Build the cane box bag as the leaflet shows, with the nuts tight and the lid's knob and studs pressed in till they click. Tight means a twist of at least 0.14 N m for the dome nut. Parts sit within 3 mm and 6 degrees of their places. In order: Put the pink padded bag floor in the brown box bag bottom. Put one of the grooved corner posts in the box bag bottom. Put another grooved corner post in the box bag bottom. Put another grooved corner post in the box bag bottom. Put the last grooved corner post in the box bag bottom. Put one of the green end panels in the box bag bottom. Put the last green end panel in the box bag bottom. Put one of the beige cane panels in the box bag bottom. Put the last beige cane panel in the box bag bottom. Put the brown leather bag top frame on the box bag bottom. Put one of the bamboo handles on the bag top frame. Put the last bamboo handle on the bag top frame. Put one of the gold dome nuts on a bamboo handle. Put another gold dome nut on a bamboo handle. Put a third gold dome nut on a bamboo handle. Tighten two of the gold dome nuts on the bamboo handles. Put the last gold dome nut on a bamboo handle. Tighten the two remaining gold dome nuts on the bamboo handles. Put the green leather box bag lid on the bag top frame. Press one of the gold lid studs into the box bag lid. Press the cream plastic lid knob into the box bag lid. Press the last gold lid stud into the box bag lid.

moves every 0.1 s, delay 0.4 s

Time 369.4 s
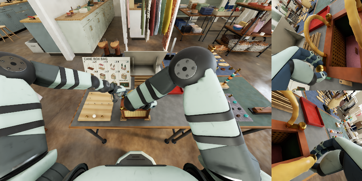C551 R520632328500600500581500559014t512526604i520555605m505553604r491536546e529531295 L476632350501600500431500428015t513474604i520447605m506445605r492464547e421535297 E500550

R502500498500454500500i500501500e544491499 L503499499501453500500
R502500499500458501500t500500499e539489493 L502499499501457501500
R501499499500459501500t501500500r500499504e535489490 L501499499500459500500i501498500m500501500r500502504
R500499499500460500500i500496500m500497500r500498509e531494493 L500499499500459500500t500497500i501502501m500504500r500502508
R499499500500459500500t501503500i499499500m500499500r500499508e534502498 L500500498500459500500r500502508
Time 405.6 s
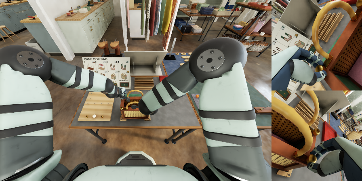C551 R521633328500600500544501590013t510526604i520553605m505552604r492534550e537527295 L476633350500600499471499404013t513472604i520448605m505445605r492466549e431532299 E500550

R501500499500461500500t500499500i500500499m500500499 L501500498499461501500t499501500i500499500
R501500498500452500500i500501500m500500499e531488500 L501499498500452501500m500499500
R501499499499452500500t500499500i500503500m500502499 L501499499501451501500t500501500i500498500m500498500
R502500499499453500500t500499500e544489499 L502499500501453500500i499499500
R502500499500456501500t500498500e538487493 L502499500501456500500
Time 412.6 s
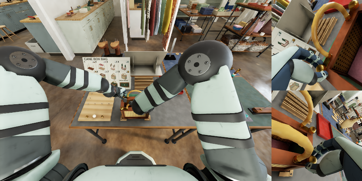C551 R520633328500600500551500586019t514523604i521555606m504555605r492535547e534527294 L476633350501600500472500404018t515475604i520445605m505442606r492465547e432532299 E500550

Rm501501500r500498505 Lr500501505
Rr500499505 Lt499501500r500500504
Ri499500500r500500504
hold
L500498499
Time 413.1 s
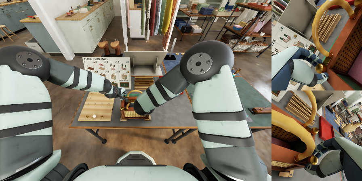C551 R520634328500600500548500588024t514521604i521558606m504557605r492535549e535528295 L476634350501600499476500403025t514479604i520442605m505441606r492466551e433532299 E500550

hold
hold
hold
R500500499500479501500 L500500499500478500500
R500500498500458501500 L499499499500458500500
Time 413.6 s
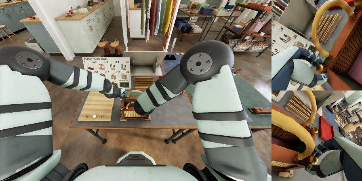C551 R520634328500600500548500588025t513521604i520559606m505558605r492534555e535528295 L476634350501600499476500403025t513480604i520442605m505441606r492466555e433532299 E500550

R503500497500455500500e543491498 L503498499501455501500e548507506
R503500498500458500500e536489492 L504498499501457501500
R500499499500462501500e532490492 L501499498500461500500
R498498499501477501500 L499499498500477500500
L499500499
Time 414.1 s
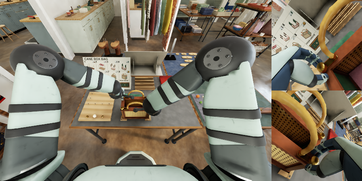C551 R520634328500600499511501599025t513521604i520559606m505558605r492534555e544526295 L476634350501600499514499401025t513480604i520442605m505441606r492466555e443531300 E500550

R498499499500499500500
R499499499
hold
hold
R501500498t500502500i500497500m500498500 Lt500498500i500502500m500503500
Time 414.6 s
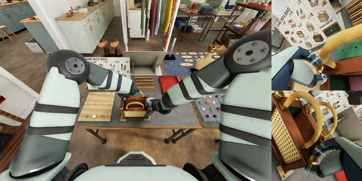C551 R520634328500600501468499595025t513521604i520559606m505558605r492534555e556522292 L476634349501600499556499417025t513480604i520442605m505441606r492466555e456535301 E500550

Rt500505500i500494500m500495500 Lt500495500i500505500m500506500
Ri500494500 L500499499
Rt500504500i500494500m500495500 Lt499496500i500501500m500506499
R500499498t500499500i500498499m500497500 Lt499496500i500499500m500500499
R500499498500501500500t501508497i500495498m500497498 Lt499500500i500501500m500502499
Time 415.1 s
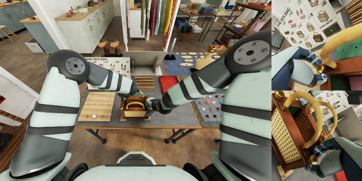C551 R520634327500600500468499595023t513521604i520557606m505558605r492534555e556522292 L476634350501600499556499417024t513479604i520443605m505443606r492466555e456535302 E500550

Rt502518494i499491496m500493496r500500497 L500499498500501500500t501492498i499506499m500506498r500500499
R500499498500503500500t502524491i498487496m499490495 L500499499500504500500t502484494i499511497m500511496r500500497
R499499499500515500500i498488496 L500499499501516500500t503478491i498513496m499514494
R498499500500529500500t503521492m500490496r500500498 L499499499501528500500t502485494i499508497m500509496
R497498500500535499500t505521492m500490496r500500498 L497499498500534500500t500486495r500500498
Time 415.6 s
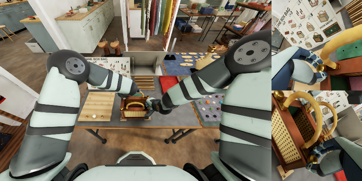C551 R520634327500600500468500595016t513525604i520553605m505554605r492534555e556522292 L476634349501600499555499417017t512475605i520444606m505445606r492466555e456535301 E500550

R497499500501536499500r500500498e455506494 L498499499500536500500t498486495i499509497r500500498
R498499501501536500500t508522491m499489495r500500498e477513505 L499500500500536500500t495483494i498511497m500509497r500500498
R501499501501534500500t505518494i498494498m500490496r500500498e489514510 L499500500500534500500t494481492i498512496m500509496r500500498
R502499500501522500500t504515495i499496499r500501498 L499499499500521500500t493480492m500510496r500500498
R501499499500508500500r500501498 Lm500509496r500500498
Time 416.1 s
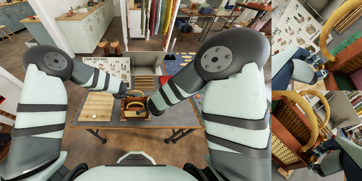C551 R520634327500600500510500599012t510527604i520550605m505554605r492534551e538521290 L476634350500600500515500401013t518473604i520446605m505448605r492466552e447532300 E500550

Rt505518493i499495498m499489495 L499499499500501500500t492480492r500499498
Rt505520492i499494497m499488494r500501499
Rt505521491i498493497m499487494r500501499 Lt491480491
hold
Rt504516494i499495498m499490496 Lt493485494i499509497m500507497r500499499
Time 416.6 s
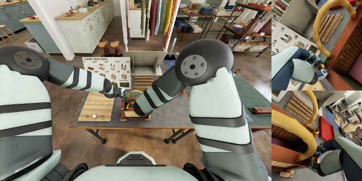C551 R520634328500600500548500588012t512527604i520549605m506554605r492535548e531526291 L476634350500600500476500403012t519472604i520446605m505449605r492466549e433532299 E500550

Rt501505499i500498500m500497499 Lt497495499i500503499m500502499r500499500
R501499499500499500500t500499500i501500500m500501500 L499500499499499500500t500501500i500499500m500499500r500501500
R501499499500498500500i500501500 L499500499499498500500r500501501
R501499499500494500500m500501500 L500500498500494501500t499501500i500499500m500499500
R501499498500478500500t500499500i500501500m500501500 L501499498500478501500m500499500
R501500497500462501500t500498500i500503500m500503500 L502499498500462500500t499502500i500498500m500497500
R503500497500457501500t500496500i500504500m500503500e544492503 L504499498500457500500t500503500i499497500m500496500
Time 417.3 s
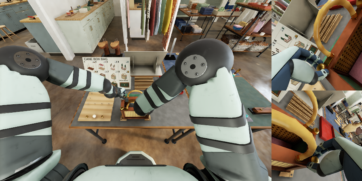C551 R520634328500600500547500588014t512526604i520549605m505555605r492536547e531526291 L476634350501600500477500403014t520474604i520445605m505448605r492465548e432532299 E500550

R503500497500458501500t500497500m500503500e540491498 L504499499500458501500t500503500i499497500m500497500
R501499498500464500500m500501500e533493496 L502499499501463500500t499502500i500498500m500497500r500500501
R499498499501479500500m500499500 L500499498501478500500t496502500i500501500r500501504
Re508500500 Lt495501500r500501505
L498499499i500501500m500499500r500501505
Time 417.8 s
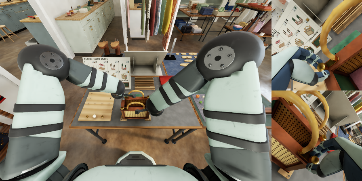C551 R520634327500600500501500600019t512523604i520553605m505558605r492536547e544523292 L476634350501600499524499403020t519476604i520442605m506445605r492466548e448532301 E500550

Rr500499501 Lt497501501r500500504
Ri500502500r500499504
Rt501499501i500503501r500498505
Rt501501501i500500501m500498500r500499507 Lt499498500i500503500m500502500
R500500499t501504500i500497500m500495500 Lt499494500i500506500m500505500
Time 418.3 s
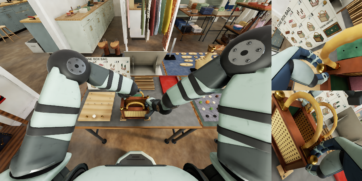C551 R520634327500600501468499595022t512521604i520555605m505558605r492536547e552521291 L476634349500600500556500417024t515479604i519442606m506442605r492467553e457535301 E500550

R500500498499500500500t500506500i500494500m500495500 L500499499t499494500
Rt500505500i500494500m500495500 Lt500494500i500506500m500505500
Rt500504500m500500499 L501500499t500495500i500500499m500505500
Rt500505499i499498499m500497499 L501500499500501500500t501493498i500505499m500503499
R500500498500501500500t501514495i499494497m500492496r500500498 Lt502484494i499509497m499506497r500500498
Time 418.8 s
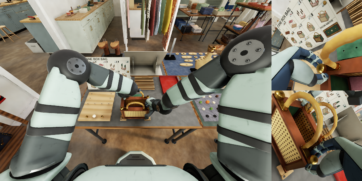C551 R520634327500600501468499595021t513522605i520555606m505556605r492534554e552521291 L476634350500600500556500417022t513478605i519444606m506443605r492466555e457535301 E500550

Rt502522491i498490495m499488495 Lt503476490i498514496m499510495
R500499499500504500500t503522491i498489496m499487495r500500498 L500499499500504500500t502480492i498512496m499509496r500500497
R500499499500517500500t502518493i498490497m499488496r500500498 L500499499500517500500t502484494i498510496m500507497
R499499500500530500500t502518493r500500498 L499499499500530500500r500500498
R498499500501535499500t503520493i498490497m500487495r500500498e451504493 L497499498500536499500m500506497r500500498
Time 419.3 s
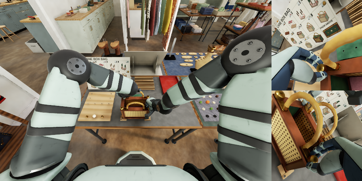C551 R520634327500600500468500595014t513526605i520552605m506555605r492534555e552521291 L476634350500600500555500417015t513474605i520446606m505447605r492466555e457535301 E500550

R498499501501536499500t505522491i498490496m500487494r500500498e470511502 L497499499500536499500t500483494i499512497m500507497r500500498
R499499501500537500500r500500498e488515512 L499499500500535500500t497482493i498514496r500500498
R501499501501533501500t510522491i498493497m499486494r500500498e493515512 L500499500500532500500t495480492i498516495m500507497r500500498e459504497
R501499500501520500500t512522491r500500498 L500499499500520500500t494480491r500500498
Lt493480491r500499498
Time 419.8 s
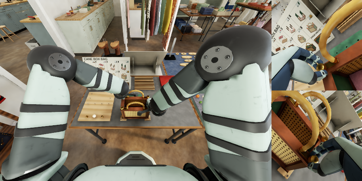C551 R520634327500600500505500600012t509527604i520550605m505554606r492534551e536521288 L476634350500600500520500402013t516472604i520445605m505448605r492466551e447532300 E500550

R501499500500502500500t514523491r500501498
R502498500
L500499499500501500500t491481492i498517494r500499499
Rt514523490r500501499
hold
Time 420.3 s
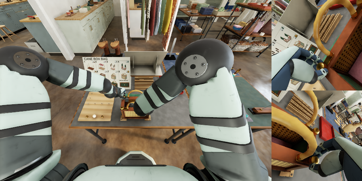C551 R520634327500600500548500588011t506527603i520548604m505554606r492534549e531526291 L476634350501600500476500403011t519471604i520445606m504450604r492466548e433532299 E500550

Rt511517494i499495498m500490495 Lt493486495i498512497m501505498
R501499499500500500500t496503499i500499500m500497499 L500499499500500500500t498496499i499503499m500501499
R501499499500499500500t492498500i500501500m500501500r500499501 L500499499500499500500t500501500i499500500m500499500
R501499499500498500500t492497500i500502500 L501499499500498500500i499499500
R502499498500493500500m500501500 L501499499500493500500m500498501
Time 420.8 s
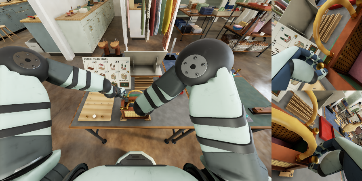C551 R520634328500600500548500588010t514529603i519548604m505554606r492536547e531526291 L476634350501600500476500403011t518471604i521445606m504450604r492465547e432532299 E500550

R502500497500476500500t497499499i500502500 L502499498500476500500t499500500i500499500m500498500
R502500497500460501500t498497499i500504500m500503499 L503499498500461501500t499503499i500497499m500496500
R503500497500456501500t501495500i500506501m500505499r500499502e545492503 L504499499500457501500t497506500i500496499m500494500r500501503
R504500498500459501500t503496501i500506501m500504499r500499505e540491498 L504498500500458501500t495506500i499498499m501495500r500501504
R501499498500465500500t504498501m500501500e532494496 L502499499500465500500i499501500m501496501r500501505
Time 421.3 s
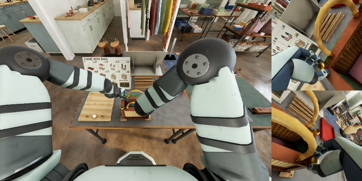C551 R520633328500600500544500590016t509524604i520550604m505556606r492535547e532525291 L476634350501600500482500402015t520473604i521443606m504449604r492465547e434532299 E500550

R498498499500480500500t504500501i500503500m501498500r500499505 L500500498501481500500r500501505
Rr500500504 Lt498501500r500500504
L498499499500499500500r500500503
R499500498
Lm501500500
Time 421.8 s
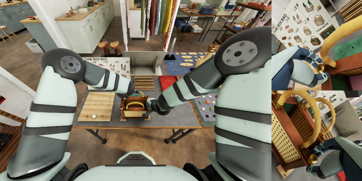C551 R520634327500600500472500596026t510520604i520557605m505561605r492534551e550521291 L476634350501600499552499414025t515479604i520439605m504443605r492466551e454535301 E500550

hold
hold
hold
R498499498 L498499499
hold
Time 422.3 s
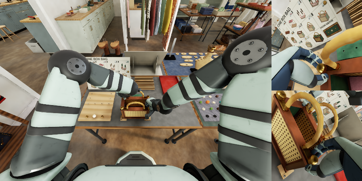C551 R520634327500600500467500594025t512520605i520558605m506559605r492534555e553521291 L476634350500600500556499417026t513480604i520441605m505442605r492466555e457536302 E500550

L498500499
L499500499
hold
Rt500501500 Li500501500m500501500
Rt500505500i500497500m500496500 Lt499497501i500505500m500505500
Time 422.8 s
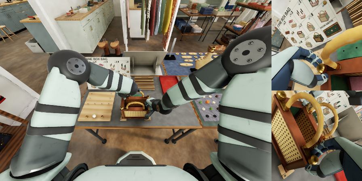C551 R520634327500600500467500594025t512520605i520558605m506559605r492534555e553521291 L476633350500600500556499417026t513480604i520441605m506442605r492466555e457536302 E500550

R500499500t500506500i500493500m500495500 Lt499494501i500506500
Ri500491500 L500500499500501500500t500491500i500506500m500505500
Rt500505500i500496500m500495500 Lt500495500i500502500m500505500
R500500499500501500500t500502499i500501500m500499500 Lt500497499i500503499m500502499
Rt501512496i499497498m499495498r500500499 Lt501489496i499507497m499505497r500500499
Rt502520492i499492497m499491496r500500497 L500499499500501500500t502482494i498510497m499508496r500500497
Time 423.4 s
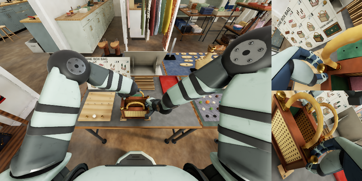C551 R520634327500600500467500594018t512524605i520554605m506555605r492534555e553521291 L476634350500600500556499417018t512477605i520445606m506446605r492466555e457536302 E500550

R500500499500501500500t503525490i498489496m499489495 Lt502483494
R500499499500512500500t502523491 L500499499501511500500
R499499499501526500500m500489495r500500498 L499499498500526500500i499510497r500500498
R498499500501534499500t501521492r500500498 L498499498500534499500r500500498
R498499500500536499500m499488495r500500498e463508498 L498499499500536499500i499511496r500500498
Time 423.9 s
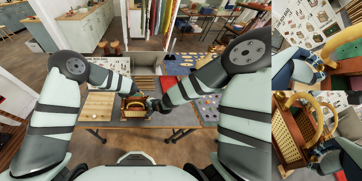C551 R520634327500600500468500595014t513527604i520552605m505554605r492534554e553521291 L476634350500600499555499416013t512473604i520446605m505448605r492466553e457536302 E500550

R499499501500536500500m499487494r500500498e485514509 L499499499500536500500t500482494i498513496r500500498
R501499501501536501500i499494498r500500498e492516513 L500500500500535501500t498480492i498515495r500500498
R502499500501526500500t508521492i500496499m499485494r500500498 L502499500500525500500t498480492i498516495m500505498r500500498
Rt502518492i500498500m498483493r500501498 L503499498500511499500t502483493r500499498
R503499498 Lt505485494m500504499
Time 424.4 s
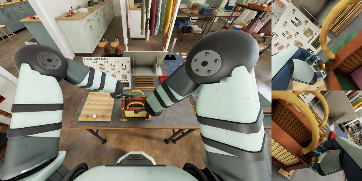C551 R520634327500600499520500598011t509528604i519549604m506556606r492534551e535521289 L476634350501600500505500400012t516473604i520445606m505452603r492466550e445532300 E500550

Li499512496
Rt505518493i500497499m499484493r500501499 Lr499499499
R503499499500501500500 Lt505490496i500510497
Lt505494498i500508498m500504498
L502499499500500500500t504498500i500505499m500503499r500499500
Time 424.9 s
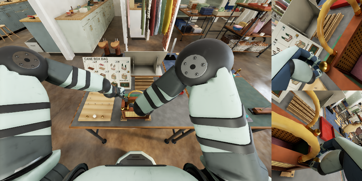C551 R520634327500600500548500588007t510530603i518544603m505555606r492535548e531526291 L475634350501600501476501403000t509462601i518450605m505455603r492465548e432532298 E500550

L502499498
Lt504496499i499506498m500504499
R502500499
Lt503495498
Rt506519492i500501500r500501500 L502499499500500500500
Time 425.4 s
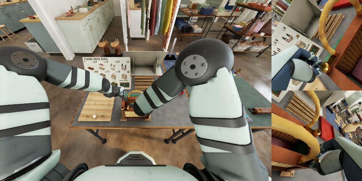C551 R520634327500600500548500588006t510530604i519541602m505555606r492536547e531525291 L475633351501600501476501403000t510462601i520453605m505454603r491464547e432532298 E500550

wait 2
L502500497
Rt506517494m499486494
Rt503508498m500494498 L503501495499500501500t502499500i500502499m499502499r500501501
Rt500499500m500500501e506503505 L505503493498500501500t502508502i500495500m500495500r500501504
Ri500501500m500501500 L506503492t502517503i501489501m500488501r500503506
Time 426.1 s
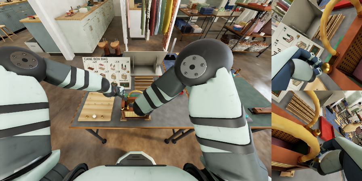C551 R519634327500600500548500588006t510530604i519542602m505555606r492537547e531526291 L474633352501600502476502403000t511461601i519454605m506454604r491463547e431532298 E500550

R503500499 Lt502520504i500488501m500488501r500501505
Rt499501499i500502500m500502499 Lt504523504i500490501r500501505
Rt500501499i500503500m500503500 Lt506524504i500496500
Rt500497499i501507501m500506500r500499501 Lt508526504
Rt501496500i501510503m500504500r500499504 Lt509527503
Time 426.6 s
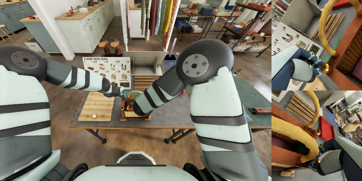C551 R520634327500600500548500587009t511527604i519542602m505555606r492537547e532526292 L475633351501600501476501403000t509461601i520450605m505450604r491465550e432532298 E500550

Rt502497500i501511503m500502500 Lt511528503
Ri501508502m500499500r500499505 Lt511528503
Rt502500500i500505501r500499504 Lt510518500
Rt501501500i500503501r500499504e507503506 L501500499t498493500
R501499499t500501500r500499503 L501499499t494485500
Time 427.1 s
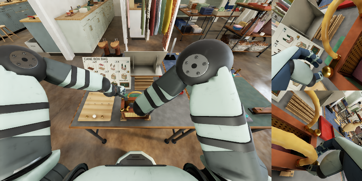C551 R520634327500600500549500587022t511520604i519549603m505560606r492536548e532526292 L475632351501600501476502403017t508471602i520441605m505441605r491466555e432531298 E500550

R502500499i500501500 Lt494484500
L501499499
hold
hold
hold
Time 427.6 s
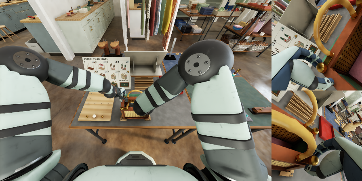C551 R520634328500600500549500587027t513519604i520559606m505559605r492534555e533527293 L475634350501600500476500403036t516490605i520441605m505441605r491466555e432532299 E500550

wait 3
L501500499
R501499499 L502500499
hold
hold
R502500498500480500500m500499500 L501499498500480500500m500501500
R502500497500459501500t500501500 L502498498500460500500t500499500i500501500
